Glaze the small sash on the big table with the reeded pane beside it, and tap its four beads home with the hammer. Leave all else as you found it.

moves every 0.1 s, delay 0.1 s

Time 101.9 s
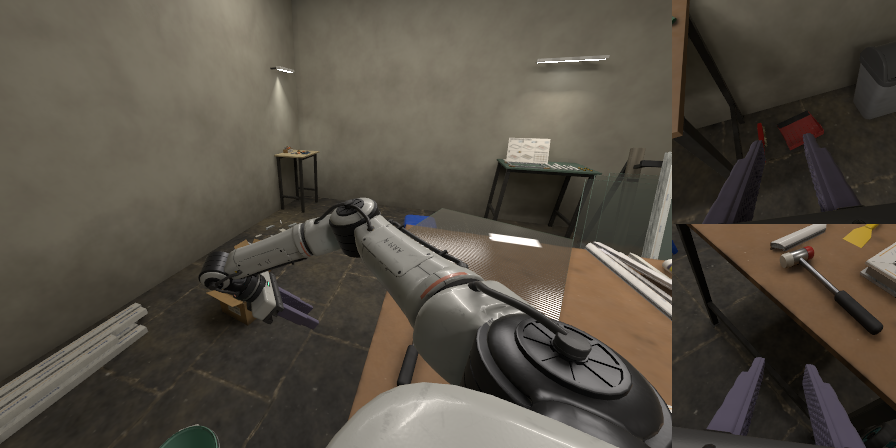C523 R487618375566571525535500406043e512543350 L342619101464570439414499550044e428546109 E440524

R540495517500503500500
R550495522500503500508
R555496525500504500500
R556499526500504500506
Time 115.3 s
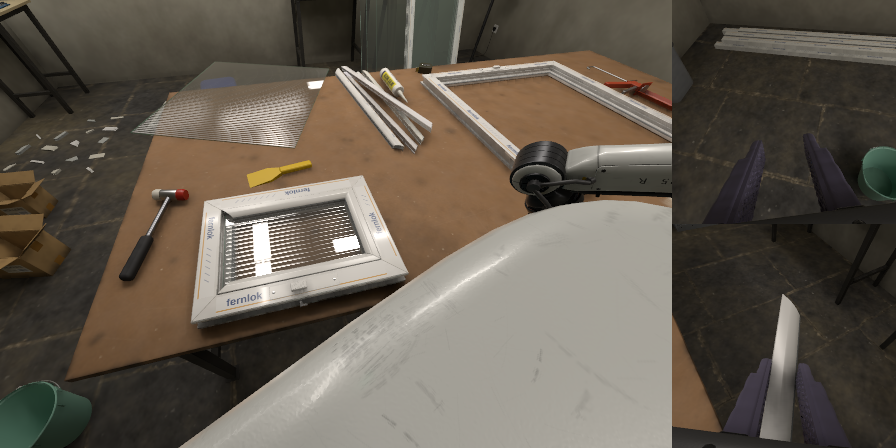C551 R617604304564571469456500410028e627523282 L303608187441570460444499583044e385536157 E465552

hold
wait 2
R500488500e501494495
R500476500e500488493
R500466499e501484488
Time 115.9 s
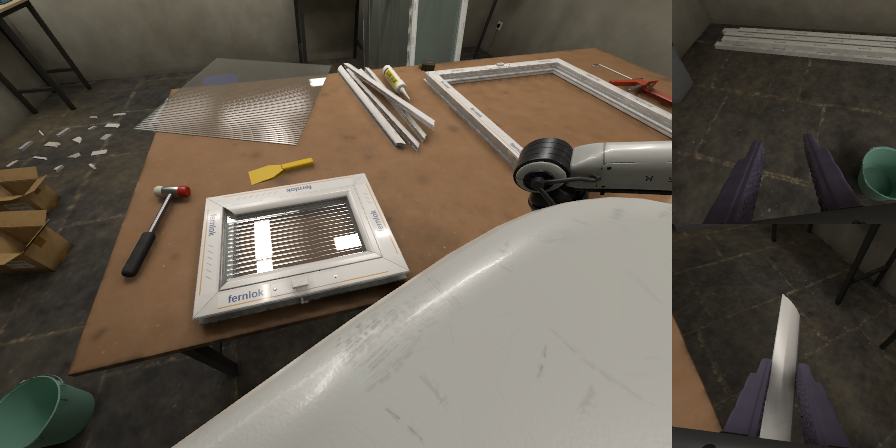C551 R617600304563571469456500410028e627521280 L303608188441570460444499583044e385535157 E466552

R500462500e501483487
R500467500e498482492
R500476500e497482496
R501487500e498489498
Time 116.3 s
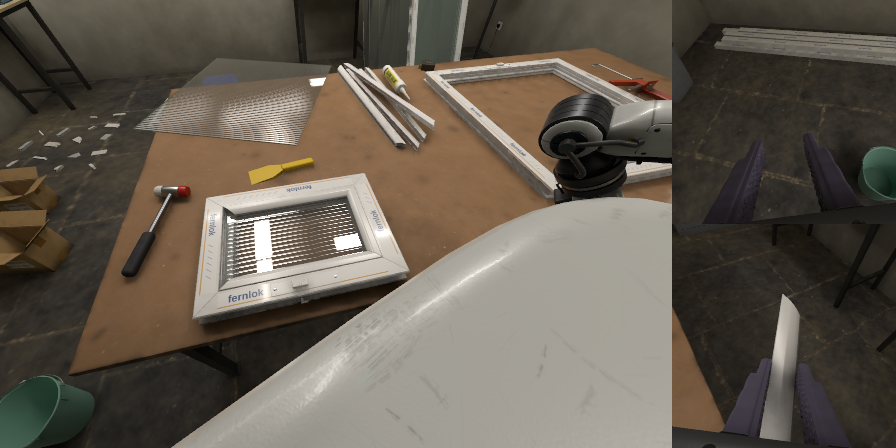C551 R617586304563571469456500410028e627513276 L303608188441570460444499583044e385536157 E466552

Re499496500
hold
hold
R497502514500494500500e497496511
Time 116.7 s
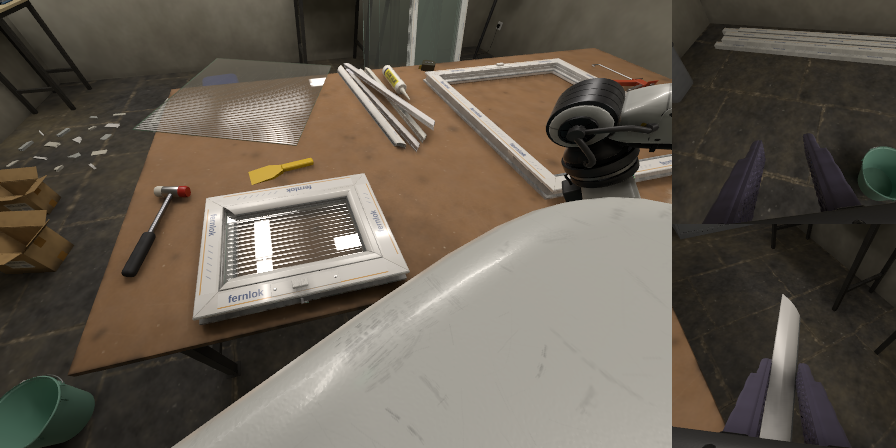C551 R617584304564571469456500410028e626512276 L303608188441570460444499583044e385536157 E466552

R494503530500486500500e493492522
R490505546500479500500e490492531
R486507556500474501500e486491535
R481509562500471501500e487497534
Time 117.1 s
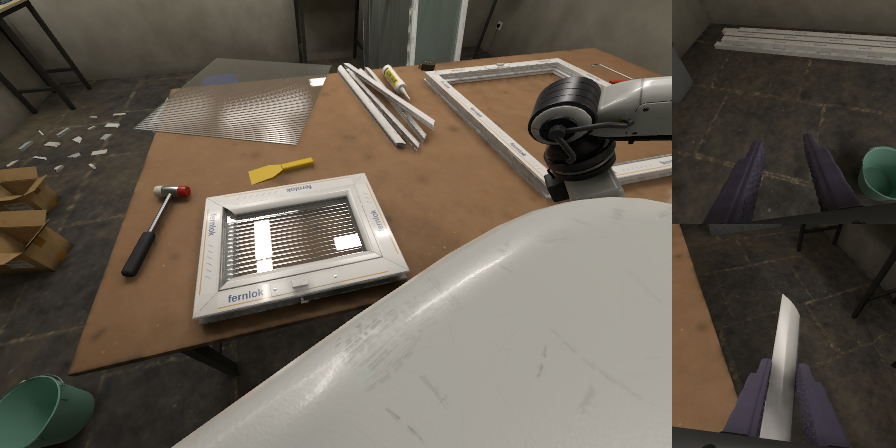C551 R614585318569571484478500402028e622509289 L303608188441570460444499583044e385535157 E466552

R475509563501470501500e490511530
R469508561501471502500
R464507559501472501500
R459507555501473501500
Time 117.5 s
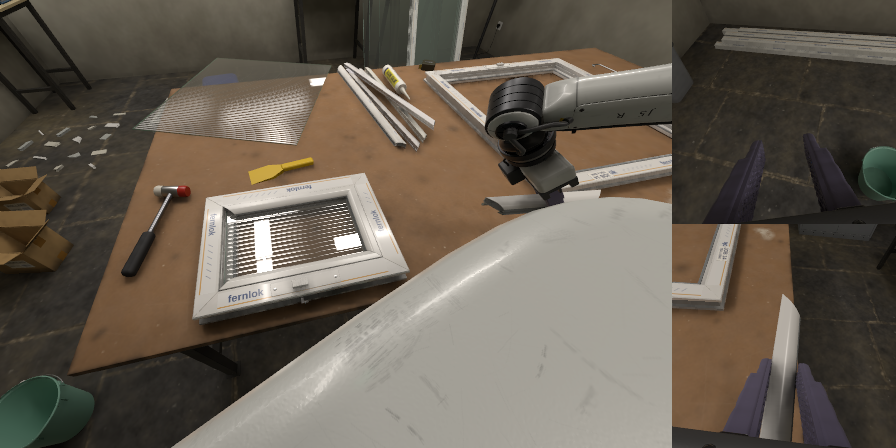C551 R602589345568572514520499402028e618518302 L303608188441570460444499583044e385535157 E466552

R454508550501473501500
R450507546500474501500
R446507542500475500500
R443507537501476501500e476539522
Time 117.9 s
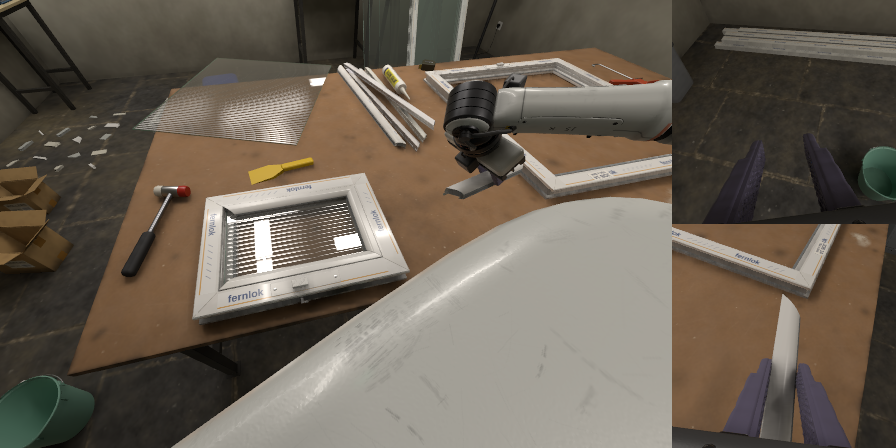C551 R579593368555573540560499420028e611537312 L303608188441570460444499583044e385535157 E466552

R440506532501477501500e475533520
R438506528501477501500e472530519
R437507523500478500500e469528518
R435507519500479500500e468524517
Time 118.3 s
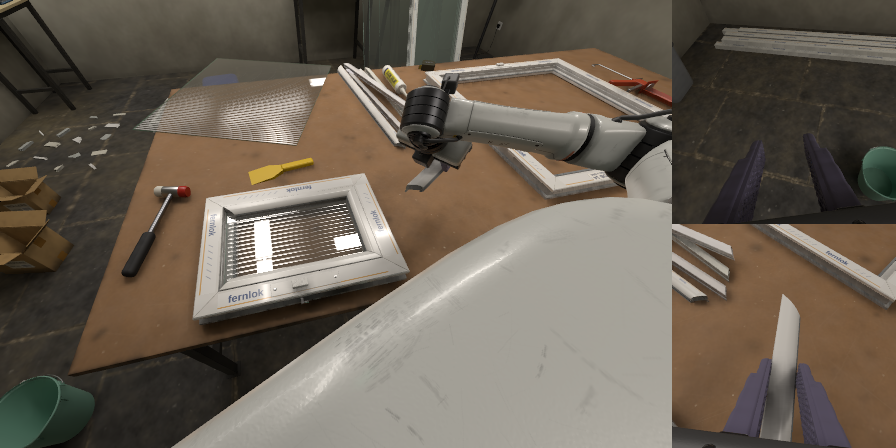C551 R556596379541574554580500440028e598551321 L303608188441570460444499583044e385535157 E466552

R434507514500480501500e468514517
R434507508500481501500e468507517
R434507504500482501500e467504516
R434508500500483501500e466506514
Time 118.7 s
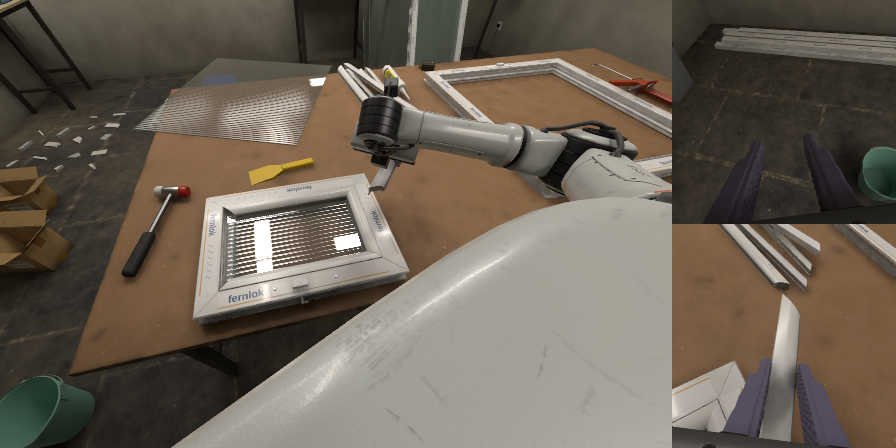C551 R527599384523574563594499466028e583556328 L303608188441570460444499583044e385536157 E466552

R435508496500484501500e465502513
R435508491500484501500e464502511
R436507487500485501500e462501509
R438508483499486500500e461500508
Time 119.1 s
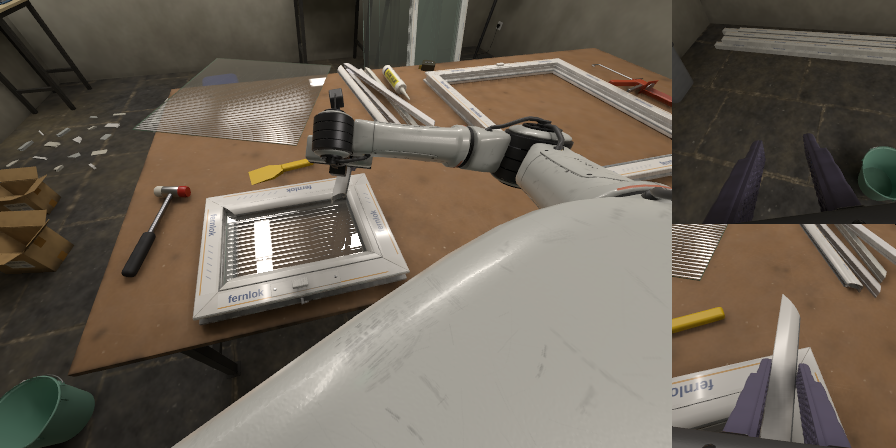C551 R499603381507574567599500489028e567557333 L303608188441570460444499583044e385535157 E466552

R439508480499487500500e460501505
R440508476500489501500e458497504
R442508472500490501500e456494502
R445508468499490500500e457494499
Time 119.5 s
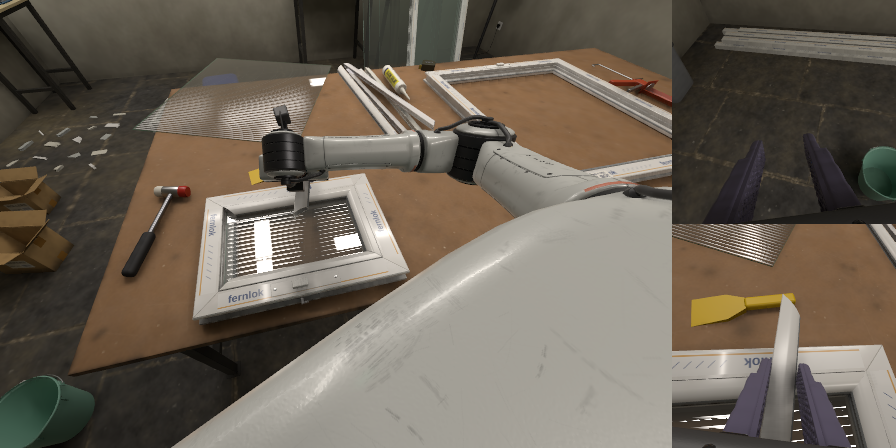C551 R472607372495574567600500507028e548556335 L303608188441570460444499583044e385536157 E466552

R447509465499491500500e456494496
R450508461500493501500e454490494
R454508458500495501500e454491490
R459508458499496500500e454491486
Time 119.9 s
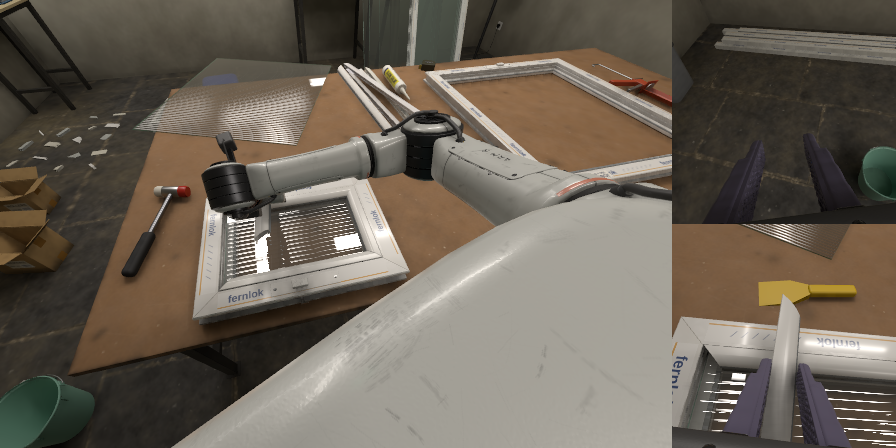C551 R450610356487574566598500519028e527553332 L303608188441570460444499583044e385535157 E466552

R464508460499497500500e460495484
R473505468e470500485
R482503477500499500500e480499489
R491502489e490496495
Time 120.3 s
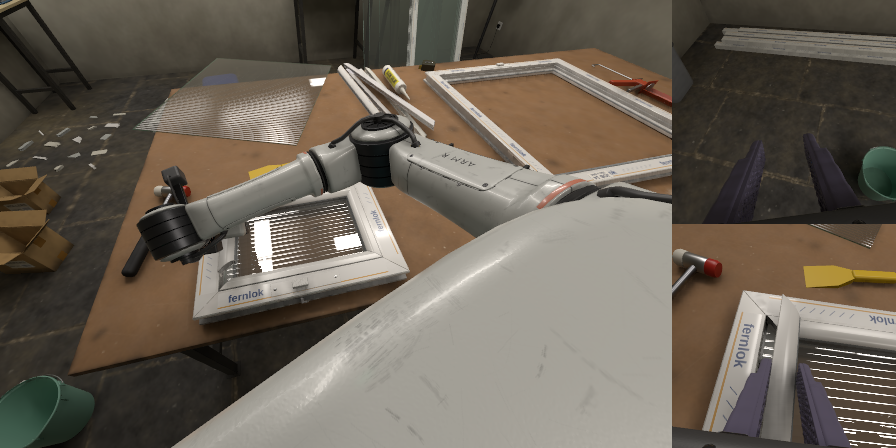C551 R436613340486575565598500522028e513551326 L303608188441570460444499583044e385536157 E466552

R497501497500499501500
hold
hold
R500505499
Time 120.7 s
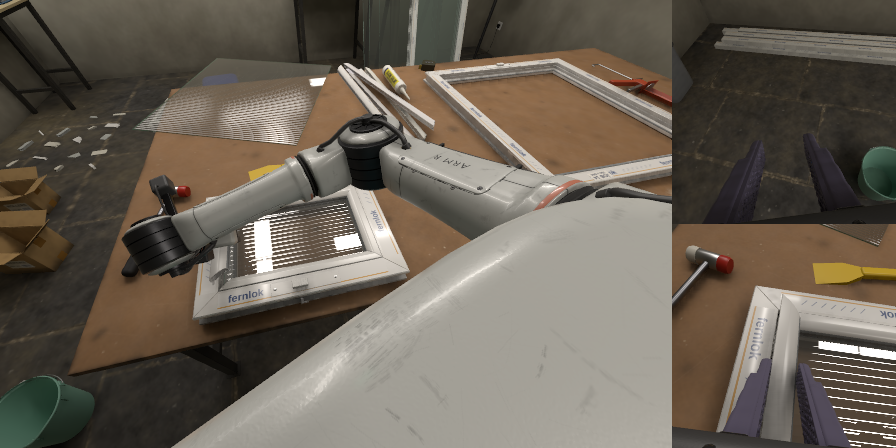C551 R434614339484575565597500523028e512551326 L303608188441570460444499583044e385536157 E466552

R500510498
R500512499
R500512499
R500511499
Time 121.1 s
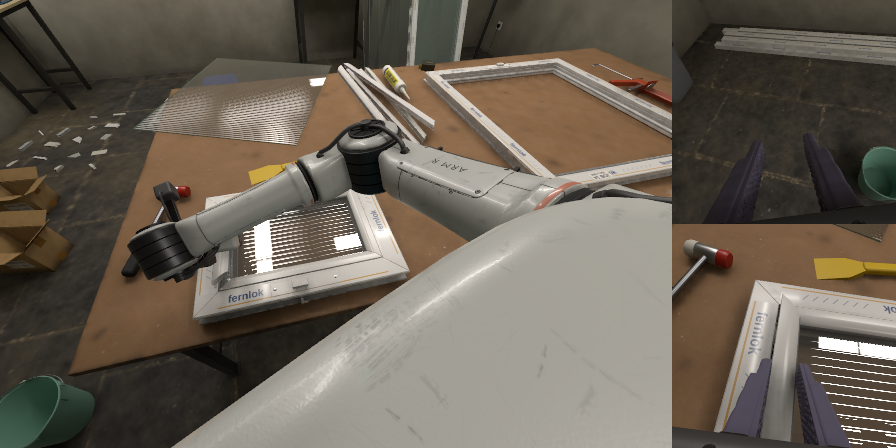C551 R434618338484575565597500523028e512553325 L303608188441570460444499583044e385536157 E466552

R500509500
R498505503
R496502506
R496500506
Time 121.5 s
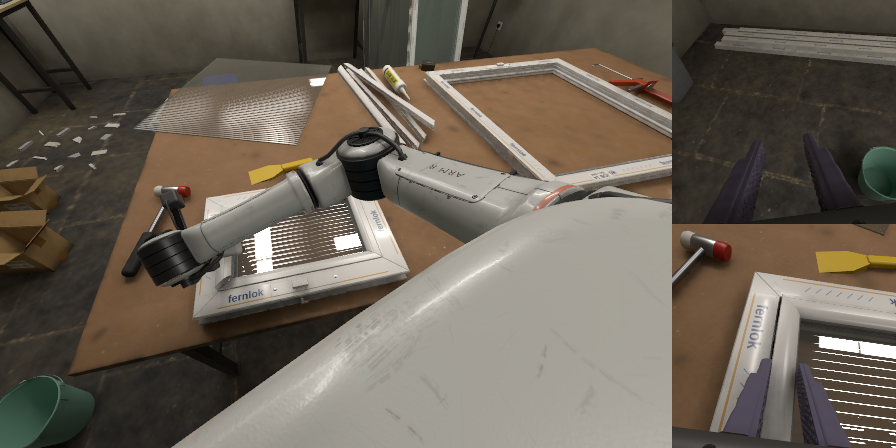C551 R434621339484575565597500523028e512555324 L303608188441570460444499583044e385536157 E466552

R497499505
R498500503502500500500
R498502502504500501500
R498503502504500501500
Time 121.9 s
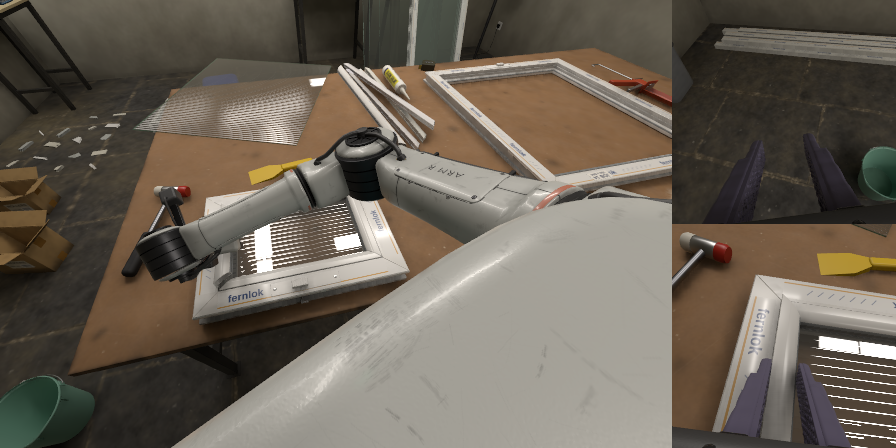C551 R433621340485574565597500523028e511555323 L303608188441570460444499583044e384536157 E466552

R499503501504500501500e497497499
Re496493500
R500501500501500501510
R500500500500500501506
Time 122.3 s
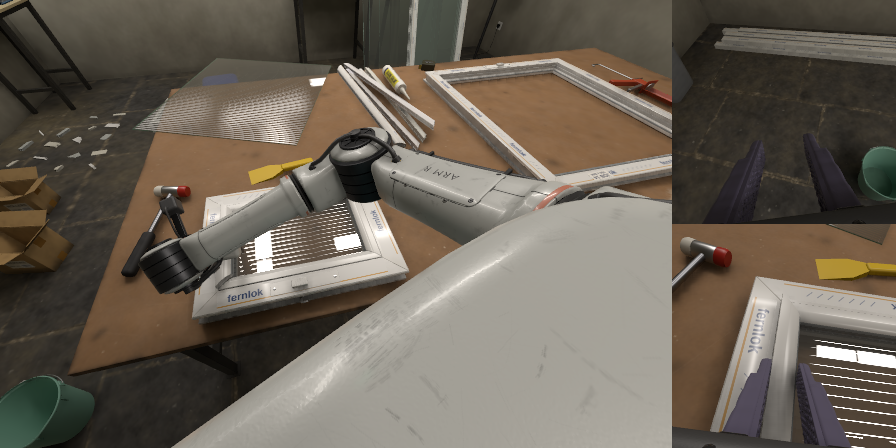C551 R433622340484571569597499523028e510553323 L303608188441570460444499583044e385536157 E466552

hold
hold
hold
hold
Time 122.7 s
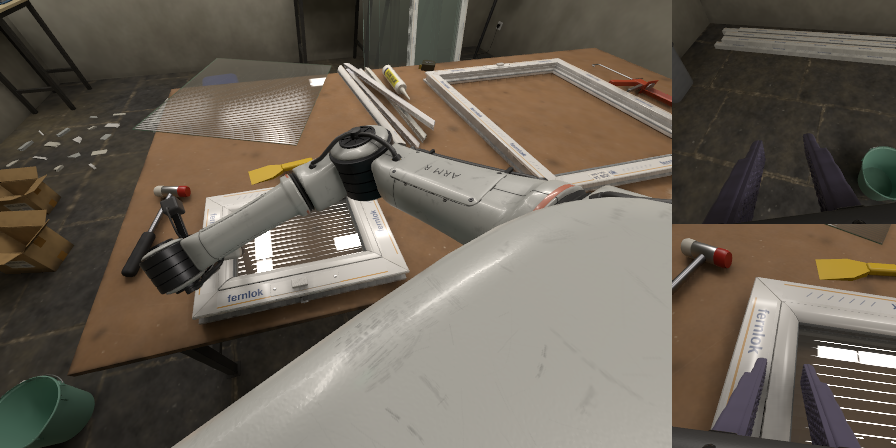C551 R433622340484571569597500523034e510553323 L303608188441570460444499583044e385536157 E466552

R500499500
R500492500
R500484500500500500507e498488503
R500477500
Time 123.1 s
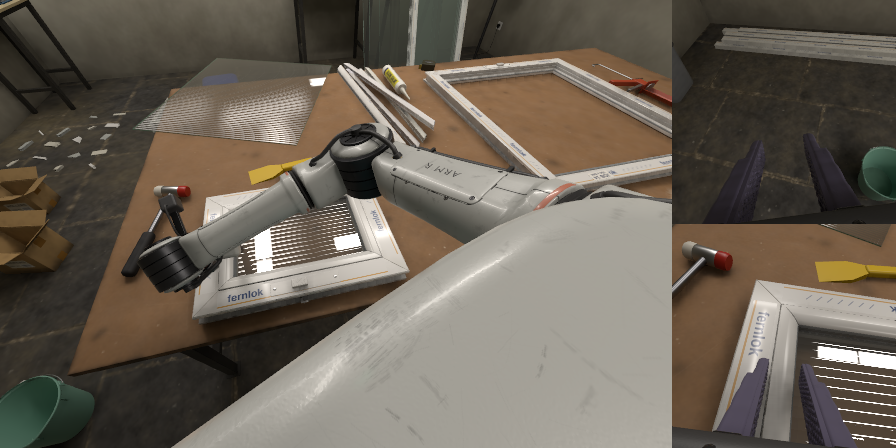C551 R433619340484571569597500523034e510551324 L303608188441570460444499583044e385536157 E466552

R500474500500500500509
R500477500
R501483500
R500491500
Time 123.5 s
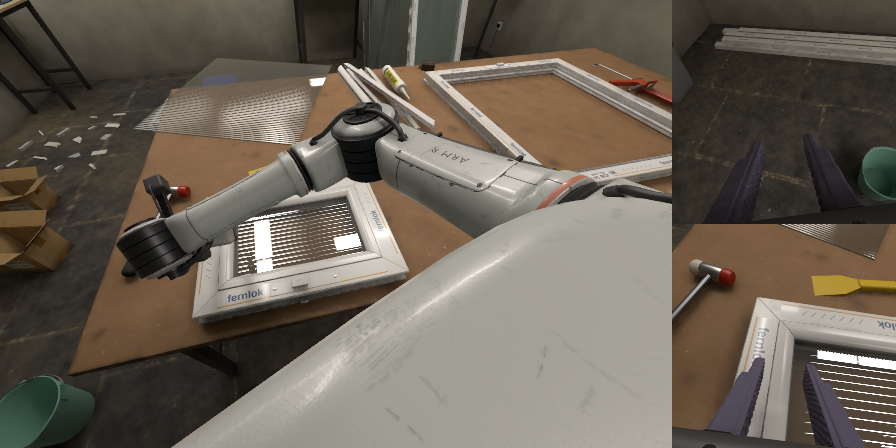C551 R433609340483571568597500523043e510546326 L303608188441570460444499583044e385536157 E466552

hold
hold
R500500500
R502500501 L500500502500501500500
R511499504500497500500 L501499513500504499500
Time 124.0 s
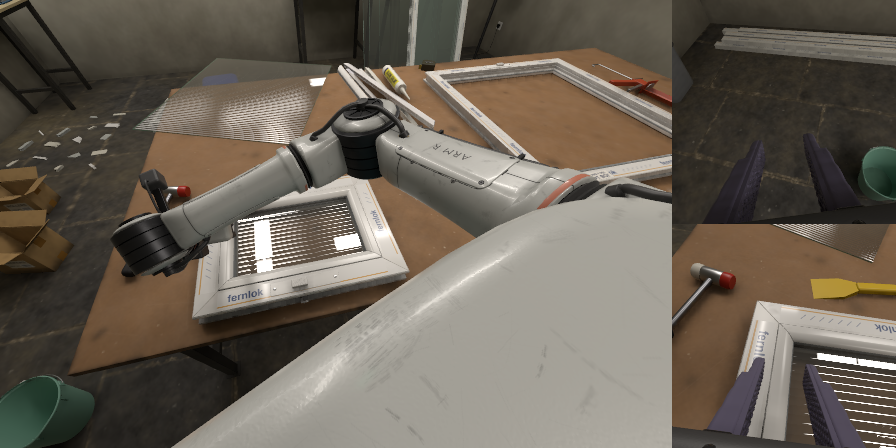C551 R433609340484571568597500523043e511546326 L303608188441570460444499583044e385536157 E466552

R523498508500494500500 L503498528501508498503
R536498514500492500500 L505496544502512497500
R545498517500490500500 L505496555502515497500
R551498518500488499500 L506496562502518497500
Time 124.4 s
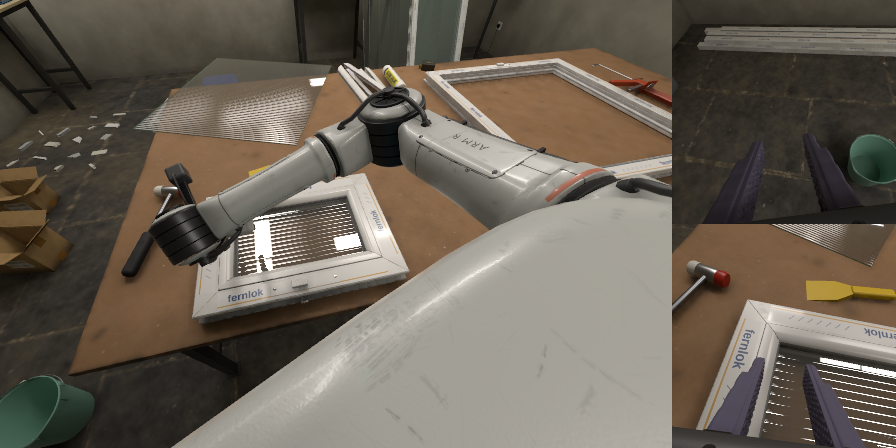C551 R445608344477571567595500532043e529543335 L304607202438573470456499590044e383538161 E466552

R553498518500488499500e573486516 L507496564502519496505
R554497518500488500500e578484508 L509497565502519497500
R554497518500488500500e580487498 L509498565503519497500
R555497519500488500500e584487488 L510499565503519498500
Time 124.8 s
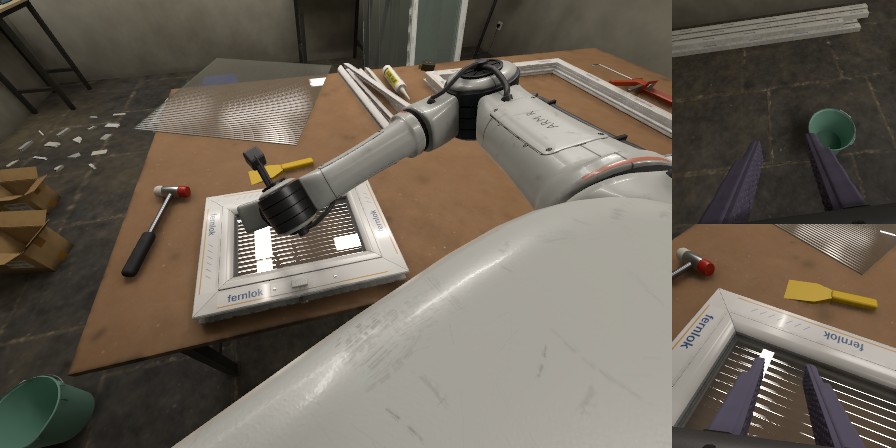C551 R468606352465571561587500550043e563537339 L308606230436577490483499599049e380542170 E466552

R555498519500488500500 L512500564503520498504
R555498518500488499500 L514501564503520499500e496506522
R555496518500488499500 L515500564503520500500
R555498518500488500500 L518502563503521500500
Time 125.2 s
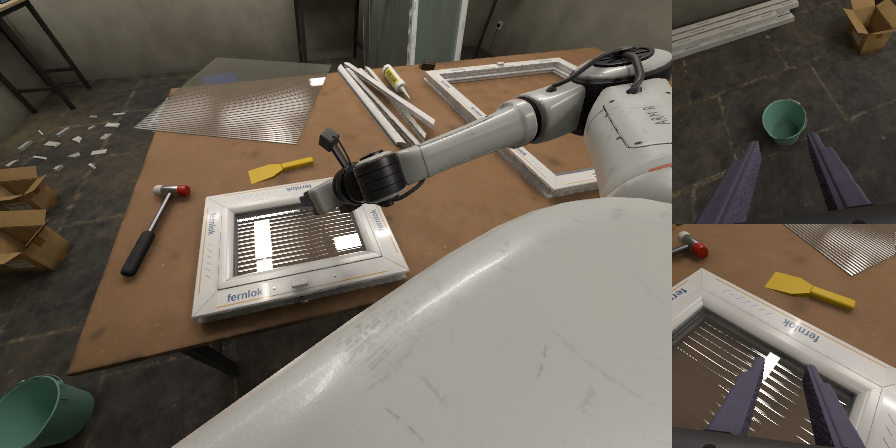C551 R492605360454571554576500565043e597533325 L313606258439578512512495599053e378545181 E466552

R554499518500488500500 L520503562504521501503
R550497517500489500500 L521502561504520502500
R545497515500490500500 L524503559504520502500
R535498512500492500500 L527503558505521503500
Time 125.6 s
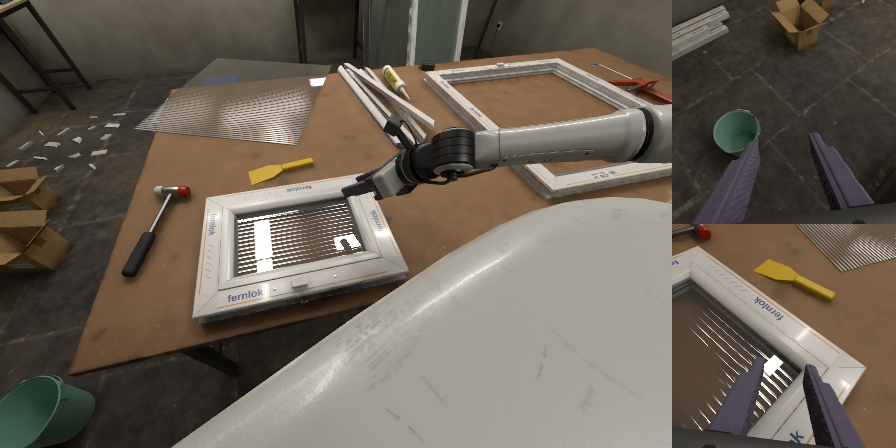C551 R514604367445571545564501577043e617533305 L322607285444576534542491590056e378550191 E466552

R525499508500494499500 L529504558505521503500
R513499504 L532505557505521504500e503507522
L535505555506521505503e504508520
R501500501 L537505553507520506500e505510521
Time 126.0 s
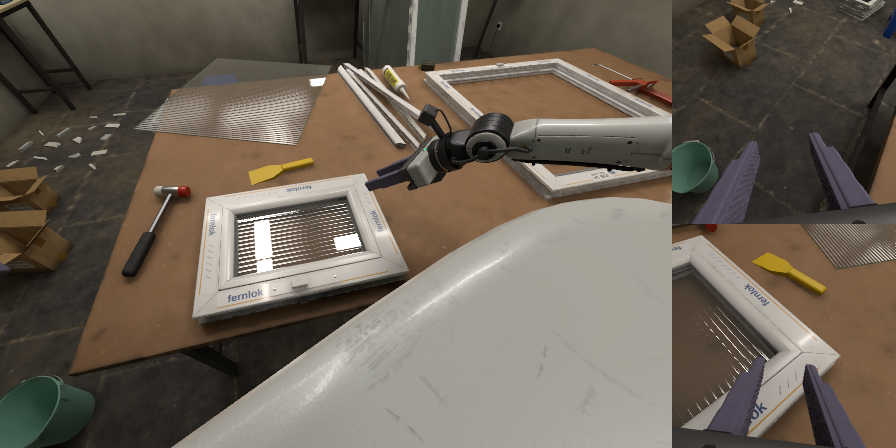C551 R523604370443571541558500581043e620533300 L335609311455570555569488572056e379553201 E466552

R500500500 L539507552507520506500
R500500500 L541507550507520506500
L543508548508519507500
L544509547509519508500
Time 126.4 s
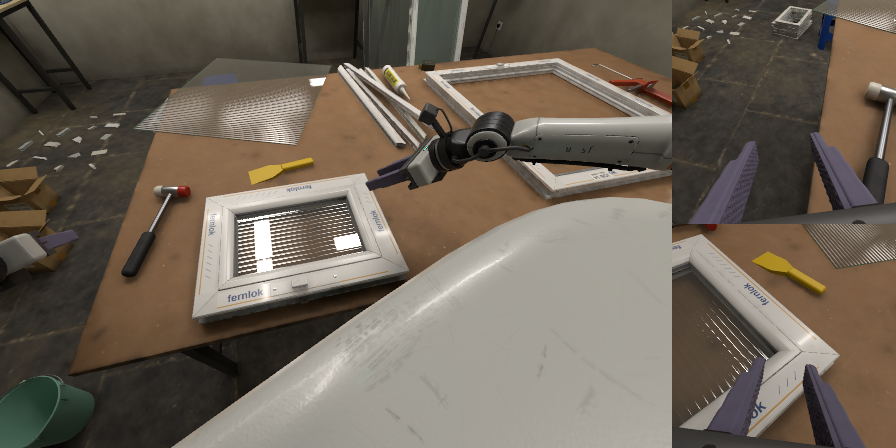C551 R523604370443571541558500581043e620533300 L353612333468560573588489547059e383559211 E466552

L545510545509518508500e514513526
L543510541509516507500
L540510537508515507500
L532509529506512506500
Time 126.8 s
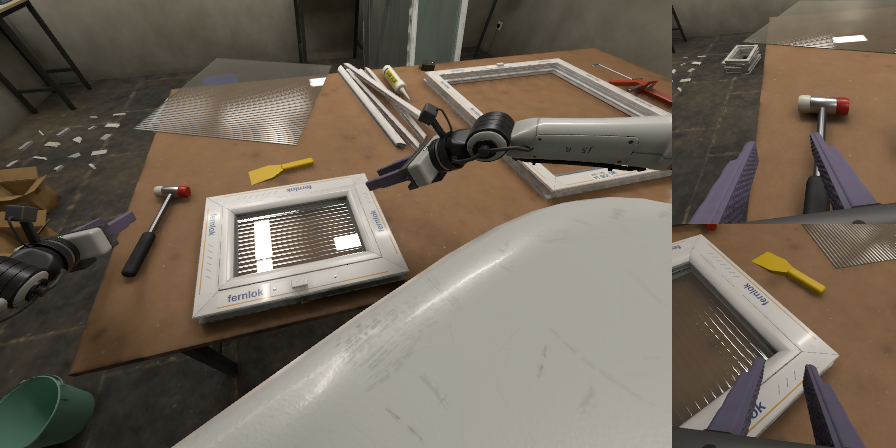C551 R523604370443571541558500581043e620533300 L372616352483546587598496521059e390565223 E466552

L522505520505508504500
L511503510503504502500
hold
hold
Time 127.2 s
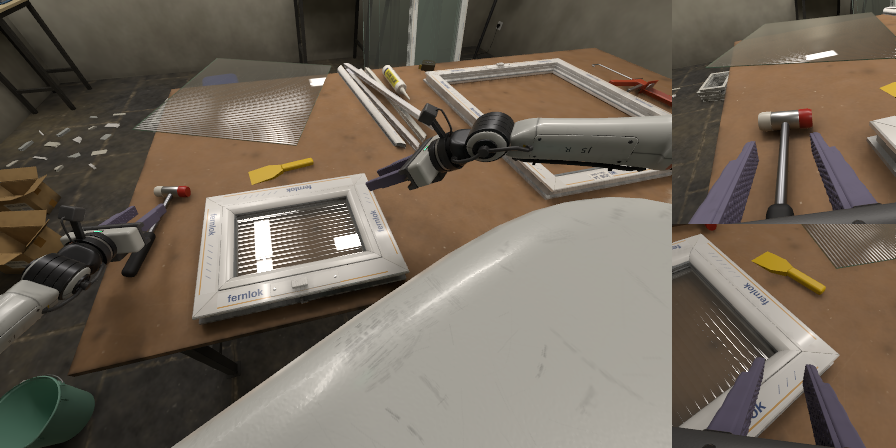C551 R523604370443571541558500581043e620533301 L380619360490540591599500511059e393567228 E466552

hold
L499500492500502500500
L497500484500504500500
L494500476500505500500
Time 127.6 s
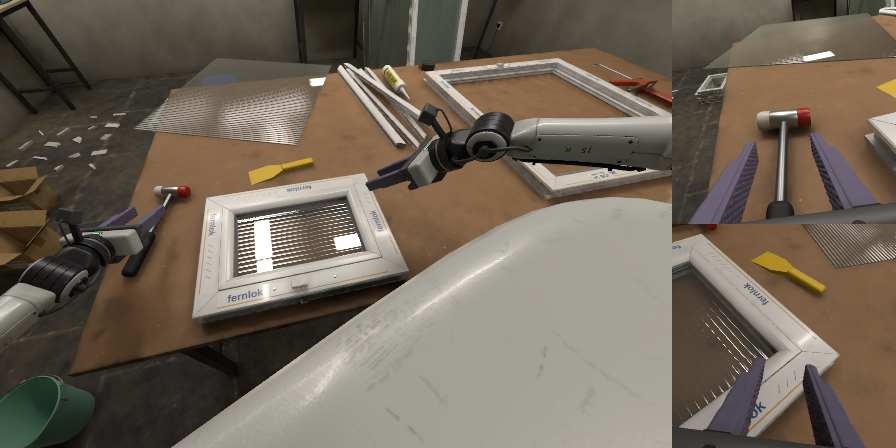C551 R523604370443571541558500581043e620533300 L379618356492540591600500508059e390565225 E466552

L495503472500506500500
L496512477500506499500
L498521485499504499500
L498524493
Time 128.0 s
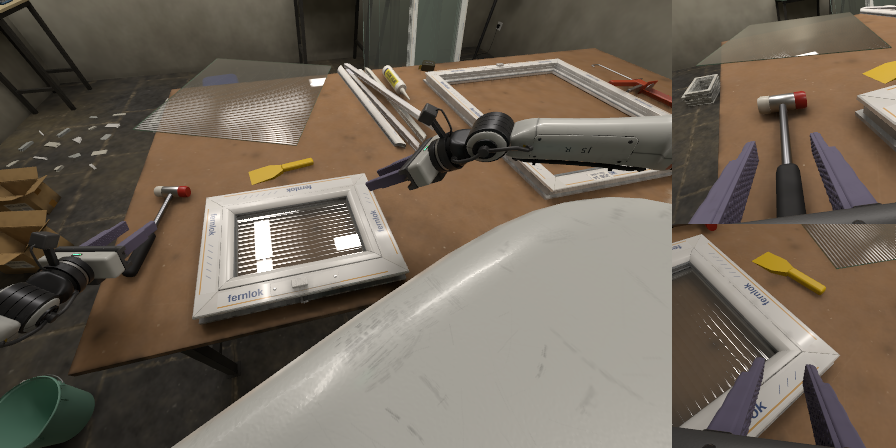C551 R523604370443571541558500581043e620533301 L377623347499541591600500501059e386561219 E466552

L500523498
L500519500
L501514500
L500508500
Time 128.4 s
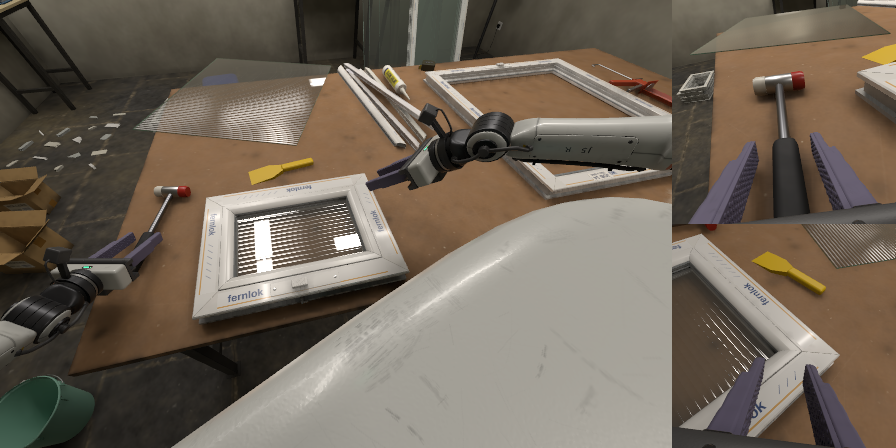C551 R523604370443571541558500581043e620533301 L377632346500541591600500500059e389565222 E466552

L500502500
L500500500
L500500500500500500460
L500500500500500500460
L500500500500500500460
hold
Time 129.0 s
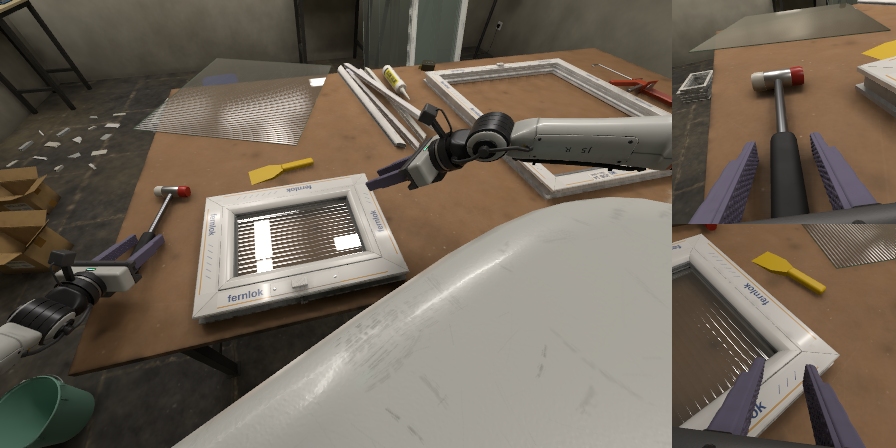C551 R523604370443571541558500581043e620533301 L377632346500541591600500500058e389565222 E466552

L499500500500500500460
L500500500500500500470
L500500500
hold
hold
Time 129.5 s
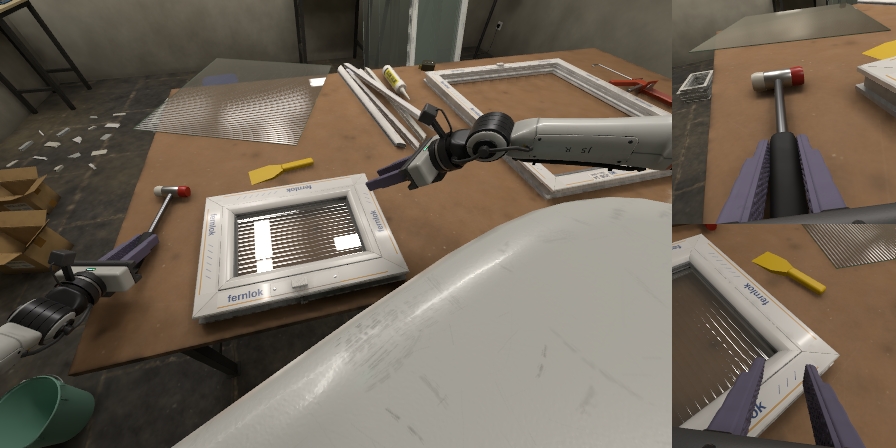C551 R523604370443571541558500581043e620533301 L377632346500541591600500500030e389565222 E466552

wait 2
R512500503500502501500 L500487500
R526500507500505501500 L499473501
R537499510500509500500 L498454506502502503500
R542500511500510500500 L498445511505505507500
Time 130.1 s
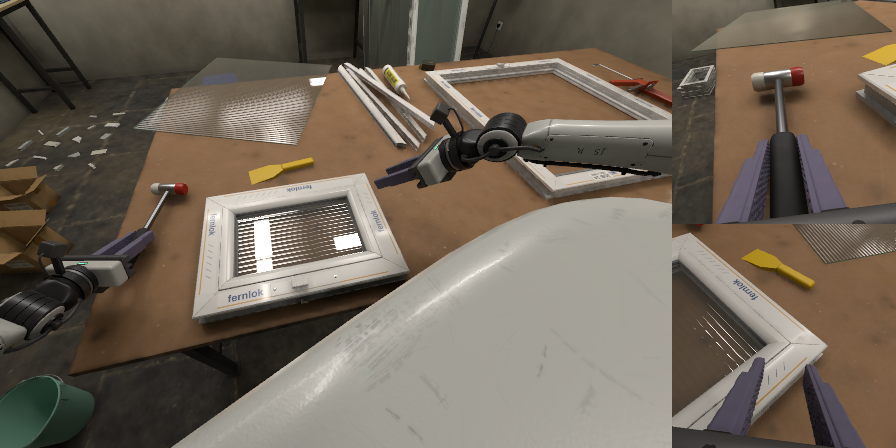C551 R533604373446571545564500577043e623533295 L377623347500543590600502500030e385557220 E466552

R536500510501508500500 L493451520506509515500
R526500507501506500500e505503485 L490461528507513522500
R514500504 L492469528509515526500
L495474521510514526500
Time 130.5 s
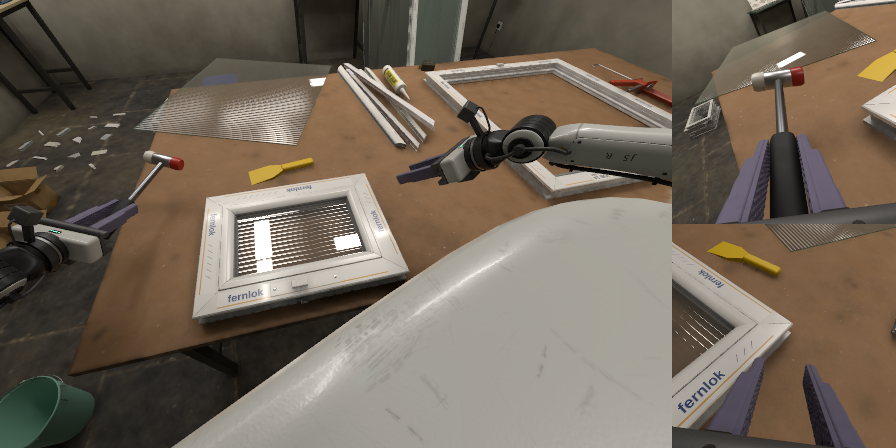C551 R545604376450570550571500570043e625533288 L374606356505537593593531482030e385545229 E466552

L500480510512514525500e505502507
L505482499513514524500e499504495
L514484486514514524500
R500500499 L521485474515514523500
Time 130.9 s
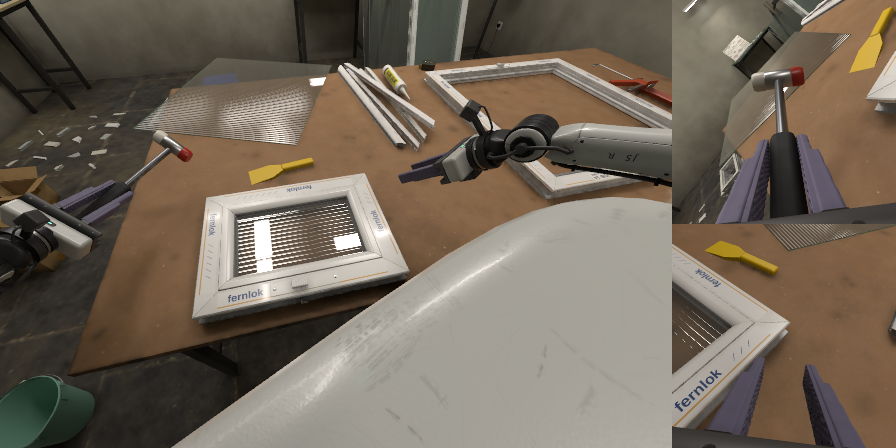C551 R545604376450570550571500570043e625533288 L377599356515527595569567471030e385546227 E466552

L528488461516514521500
L532490452516513519500
L535493448516512516500
L535494447515511513500
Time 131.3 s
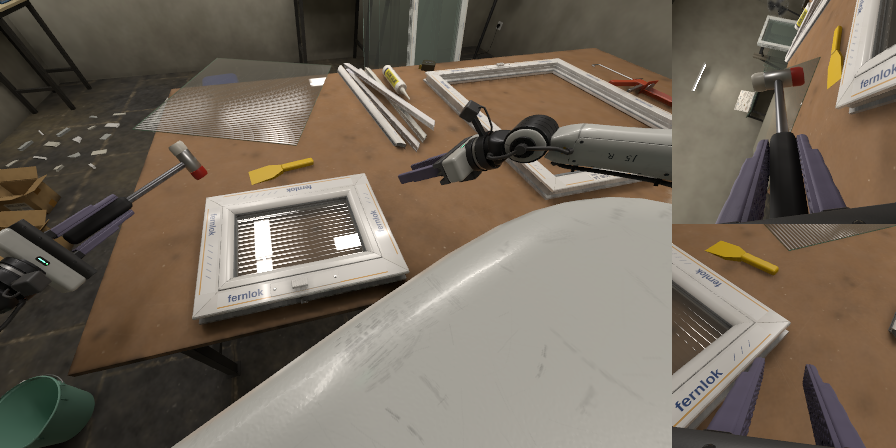C551 R545604376450570550571500571043e625533288 L390595337528513595539589476030e379552206 E466552

L535497447514510512500
L535499447514510510500
L535502446513510509500
L534504446513509508500e502500469
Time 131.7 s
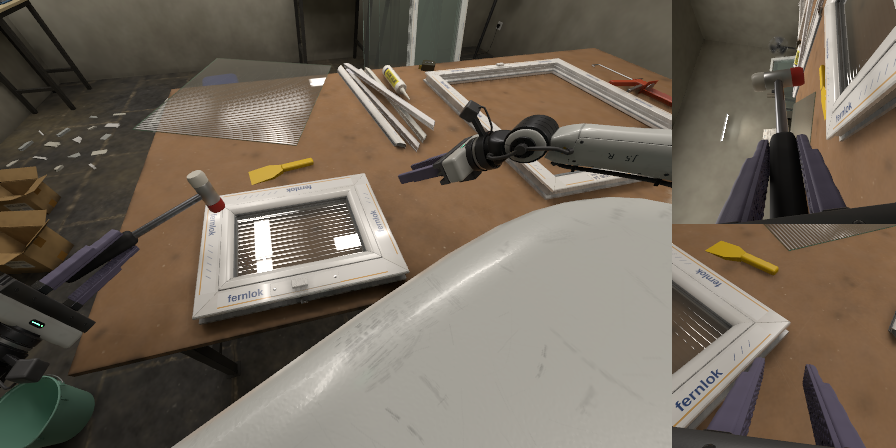C551 R545604376450570550571500571043e625533288 L404596314541502591519598489030e379554188 E466552

L533504449512508507500e503499472
L530504454511507506500e504501476
L524503464508505504500e504501482
L517502475506504502500e503502489
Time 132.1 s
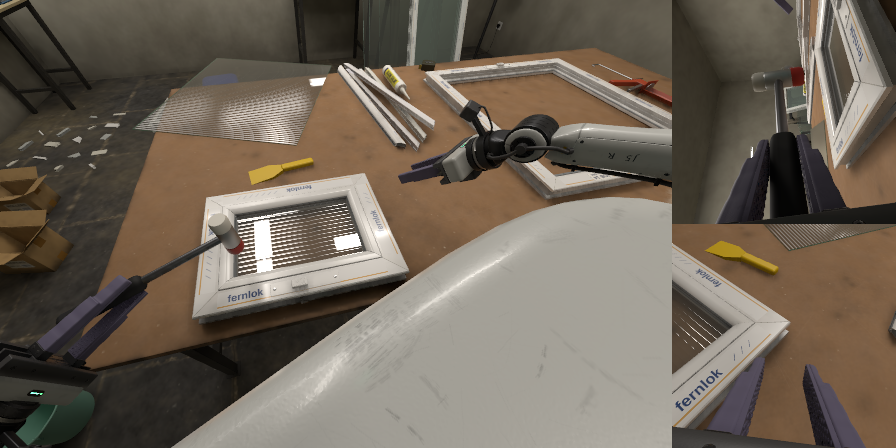C551 R545604376450570550571500571043e625533288 L416597294550495587507600502030e380553177 E466552

L509500487
L504500496502501498500
L501499500
hold
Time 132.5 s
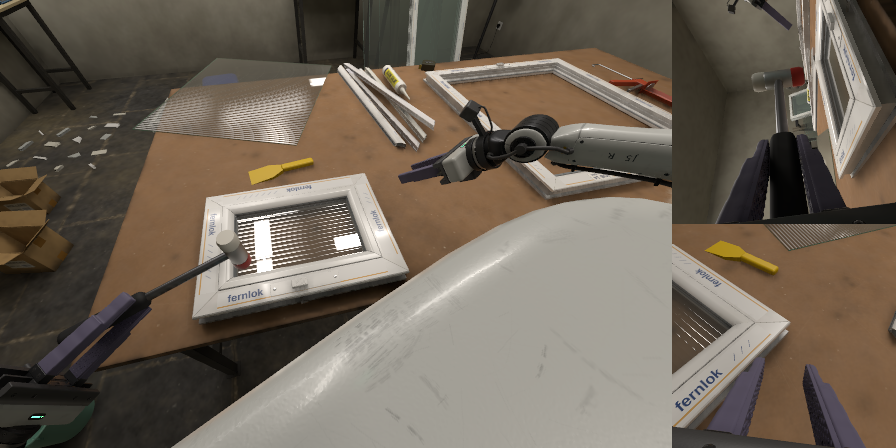C551 R545604376450570550571500570043e625533288 L419598291552494585505600504030e381553176 E466552

hold
L500499500502501498500
L500503500502501500500
L499527500495501510500
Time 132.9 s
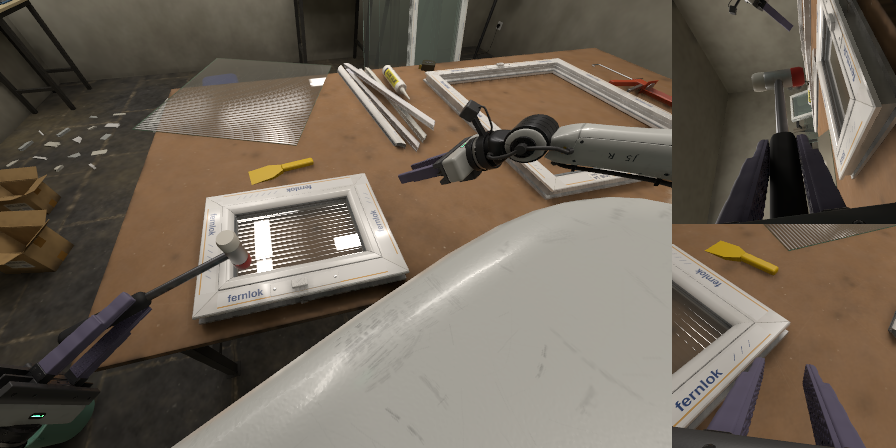C551 R545604376450570550571500570043e625533288 L419598291553494585505600504030e381554177 E466552

L498544499489500517500e497493505
L499510499499500502500
L502472500509500487500
L501492501502500497500
